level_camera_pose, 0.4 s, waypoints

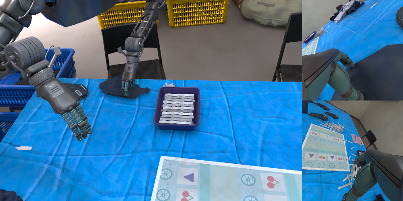R -264 557 561, 0 100 0, 73 0 -68, 96, tips 15 -12 123, 21 106 124, 4 106 125, -13 107 122. L -189 911 1133, 0 100 1, 28 -1 96, 76, tips 14 -2 125, 24 -90 125, 7 -94 125, -10 -43 56. Camera 937, -6 66 75, 100 9 0
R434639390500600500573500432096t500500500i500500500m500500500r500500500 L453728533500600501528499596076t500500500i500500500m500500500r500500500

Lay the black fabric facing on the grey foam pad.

L453727533500600501528499596060t501497502i500498502m500498501r500502506
